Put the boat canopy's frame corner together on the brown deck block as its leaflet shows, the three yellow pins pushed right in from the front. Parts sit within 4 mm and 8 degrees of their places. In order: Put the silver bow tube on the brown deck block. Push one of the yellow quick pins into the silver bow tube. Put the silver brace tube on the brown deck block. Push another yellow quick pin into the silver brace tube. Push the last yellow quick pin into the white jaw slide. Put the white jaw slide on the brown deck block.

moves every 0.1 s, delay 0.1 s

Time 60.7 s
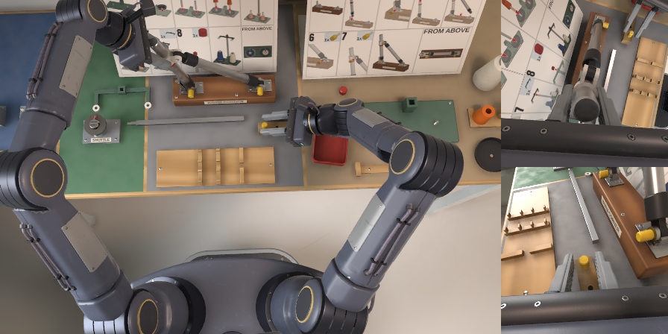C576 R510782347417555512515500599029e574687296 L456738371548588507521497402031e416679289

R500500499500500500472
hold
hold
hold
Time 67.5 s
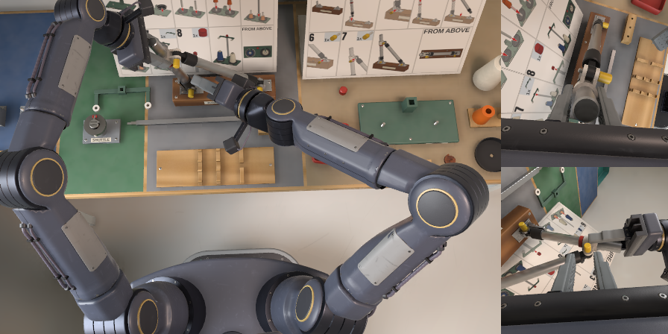C576 R478729351426542553450413498025e577671277 L456738371548587507521496402031e416679290

R515491485e497486473
R508497493e499495488
Re499498497
L497499498
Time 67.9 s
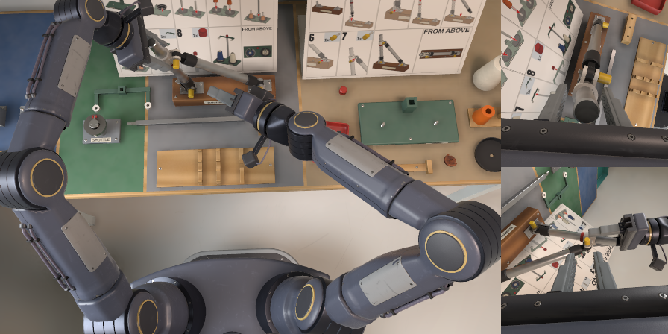C576 R485725345426542553450413498025e577665264 L456738371548587507521496402048e416679290

L492497497
L484494494
L477491491
L469487486
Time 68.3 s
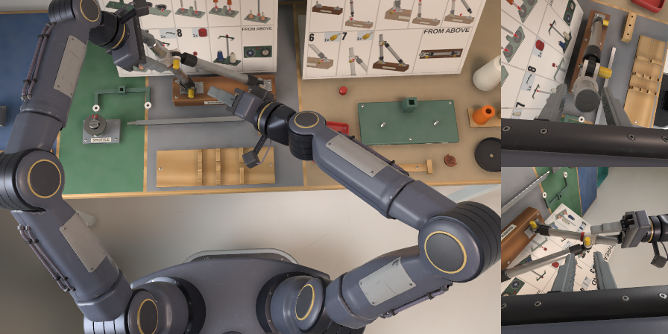C576 R485725345426542553450413498025e576665263 L453737371548587507521496402048e415679289

L464484482
L464483479
L468484479
R500499499 L476487484
